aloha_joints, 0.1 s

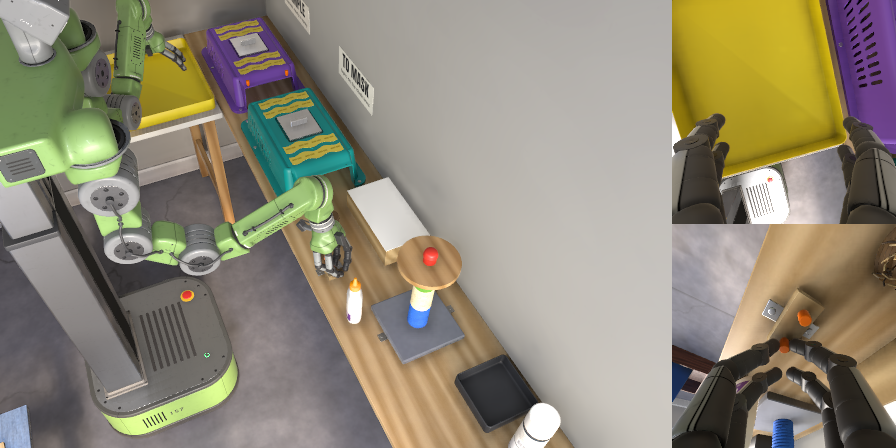R joints 8 -3 43 78 115 138 82, 526 -316 41, 14 -23 -96, 85 53 0, 9, tips 19 -12 148, 18 13 148, -18 10 147, -18 -10 147. L joints 60 -19 80 69 117 152 -138, 297 576 160, 14 23 -96, 96 -26 8, 126, tips 18 74 147, 18 -74 147, -18 -74 147, -18 74 147. Torso joints 575. Base. Camera 161 -1120 1256, 27 59 -76, 91 -41 0
[1.056, -0.324, 1.391, 1.208, 2.036, 2.658, -2.417, 1.00, 0.018, 0.074, 0.147, 0.018, -0.074, 0.147, -0.018, -0.074, 0.147, -0.018, 0.074, 0.147, 0.146, -0.048, 0.753, 1.366, 2.004, 2.407, 1.430, 0.07, 0.019, -0.012, 0.148, 0.018, 0.013, 0.148, -0.018, 0.010, 0.147, -0.018, -0.010, 0.147, 0.575, 0.000, 0.000, 0.000]

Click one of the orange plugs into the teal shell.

[1.056, -0.324, 1.391, 1.207, 2.036, 2.658, -2.417, 1.00, 0.018, 0.074, 0.147, 0.018, -0.074, 0.147, -0.018, -0.074, 0.147, -0.018, 0.074, 0.147, 0.144, -0.046, 0.754, 1.364, 2.002, 2.409, 1.430, 0.06, 0.019, -0.012, 0.147, 0.018, 0.012, 0.147, -0.018, 0.005, 0.147, -0.018, -0.005, 0.147, 0.575, 0.000, 0.000, 0.000]
